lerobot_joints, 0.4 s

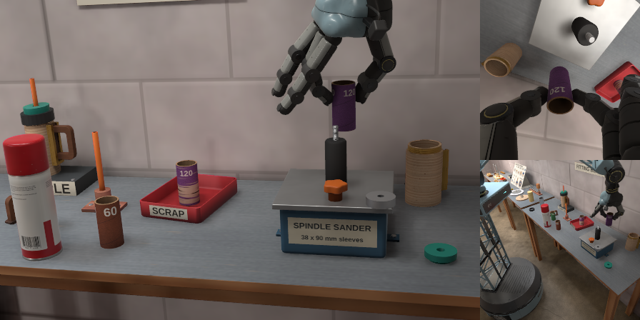R joints 22 56 35 82 -18 45 -147, 863 56 215, 8 26 -96, -93 37 3, 30, tips 0 -28 175, 30 102 174, 0 25 177, -30 98 175. Torso joints 581. Base. Camera 216 -708 424, 48 82 -30, 85 -52 -6
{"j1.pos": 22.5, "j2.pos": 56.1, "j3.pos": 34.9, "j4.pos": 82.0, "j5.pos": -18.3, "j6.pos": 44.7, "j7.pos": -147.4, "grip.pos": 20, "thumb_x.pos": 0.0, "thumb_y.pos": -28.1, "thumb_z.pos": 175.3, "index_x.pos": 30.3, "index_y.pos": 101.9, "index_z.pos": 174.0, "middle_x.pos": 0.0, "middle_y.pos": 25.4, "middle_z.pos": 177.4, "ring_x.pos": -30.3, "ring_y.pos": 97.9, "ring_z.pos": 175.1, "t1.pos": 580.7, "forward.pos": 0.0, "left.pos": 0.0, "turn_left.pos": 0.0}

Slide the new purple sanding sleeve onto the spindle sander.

{"j1.pos": 30.4, "j2.pos": 49.1, "j3.pos": 38.9, "j4.pos": 89.8, "j5.pos": -16.9, "j6.pos": 46.9, "j7.pos": -152.4, "grip.pos": 10, "thumb_x.pos": 0.0, "thumb_y.pos": -13.9, "thumb_z.pos": 170.7, "index_x.pos": 30.3, "index_y.pos": 108.6, "index_z.pos": 169.8, "middle_x.pos": 0.0, "middle_y.pos": 3.1, "middle_z.pos": 169.3, "ring_x.pos": -30.3, "ring_y.pos": 94.0, "ring_z.pos": 176.3, "t1.pos": 580.4, "forward.pos": 0.0, "left.pos": 0.0, "turn_left.pos": 0.0}
